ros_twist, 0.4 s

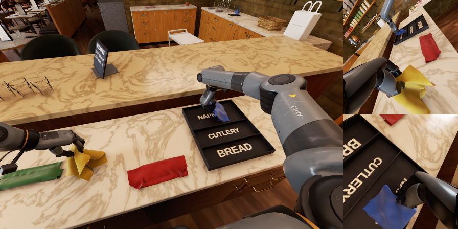R 649 -404 82, 0 -57 -82, -2 82 -57, 0, tips 16 40 124, 24 53 126, 6 52 125, -13 48 121. L 472 274 164, 1 -1 -100, -47 88 -2, 0, tips 18 -43 121, 24 -57 124, 6 -58 124, -13 -54 121. Base. Head -14 46. Camera 128 -20 644, 68 -17 -72, -25 -97 0

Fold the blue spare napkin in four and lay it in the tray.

right_twist: {linear: {x: -0.003, y: 0.060, z: -0.041}, angular: {x: 0.05, y: 0.01, z: 0.00}}
right_gripper: {position: 0.000}
right_thumb: {thumb_x: 0.000, thumb_y: 0.000, thumb_z: 0.000}
right_index: {index_x: 0.000, index_y: 0.000, index_z: 0.000}
right_middle: {middle_x: 0.000, middle_y: 0.000, middle_z: 0.000}
right_ring: {ring_x: 0.000, ring_y: 0.000, ring_z: 0.000}
left_twist: {linear: {x: 0.000, y: 0.000, z: 0.000}, angular: {x: 0.00, y: 0.00, z: 0.00}}
left_gripper: {position: 0.000}
left_thumb: {thumb_x: 0.000, thumb_y: 0.000, thumb_z: 0.000}
left_index: {index_x: 0.000, index_y: 0.000, index_z: 0.000}
left_middle: {middle_x: 0.000, middle_y: 0.000, middle_z: 0.000}
left_ring: {ring_x: 0.000, ring_y: 0.000, ring_z: 0.000}
cmd_vel: {linear: {x: 0.000, y: 0.000}, angular: {z: 0.000}}
head: {pan: 0.00, tilt: 0.00}
